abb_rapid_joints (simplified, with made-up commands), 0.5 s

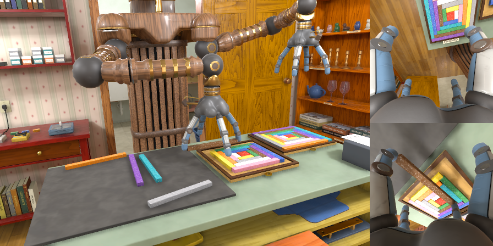R joints 22 83 -91 104 82 -91 -9, 611 34 75, 0 -1 -100, -1 100 -1, 195, tips 0 -110 178, 124 0 173, 0 111 178, -124 0 173. L joints 97 103 -76 118 108 -96 148, 465 553 298, 0 0 -100, 57 -82 0, 195, tips 0 110 179, 110 0 179, 0 -110 179, -110 0 179. Torso joints 319. Camera 1461 -349 418, -91 30 -27, 32 95 -4
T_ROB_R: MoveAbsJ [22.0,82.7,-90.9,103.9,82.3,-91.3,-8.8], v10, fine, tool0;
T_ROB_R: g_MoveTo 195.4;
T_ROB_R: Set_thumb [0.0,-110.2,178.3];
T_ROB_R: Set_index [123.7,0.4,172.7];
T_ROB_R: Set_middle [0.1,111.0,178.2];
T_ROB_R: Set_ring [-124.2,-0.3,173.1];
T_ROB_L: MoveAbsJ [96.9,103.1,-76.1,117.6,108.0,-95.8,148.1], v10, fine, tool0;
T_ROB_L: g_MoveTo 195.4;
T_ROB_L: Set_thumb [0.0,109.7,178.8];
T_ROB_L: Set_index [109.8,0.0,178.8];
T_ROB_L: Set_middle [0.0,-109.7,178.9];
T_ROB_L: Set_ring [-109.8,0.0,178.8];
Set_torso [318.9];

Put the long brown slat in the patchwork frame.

T_ROB_R: MoveAbsJ [12.5,81.8,-91.3,101.8,81.5,-90.4,-2.3], v200, fine, tool0;
T_ROB_R: g_MoveTo 186.8;
T_ROB_R: Set_thumb [0.0,-103.6,181.0];
T_ROB_R: Set_index [123.3,0.4,172.9];
T_ROB_R: Set_middle [0.1,101.6,181.9];
T_ROB_R: Set_ring [-124.1,-0.3,173.1];
T_ROB_L: MoveAbsJ [96.8,103.2,-75.9,117.6,108.2,-95.8,148.1], v10, fine, tool0;
Set_torso [317.5];
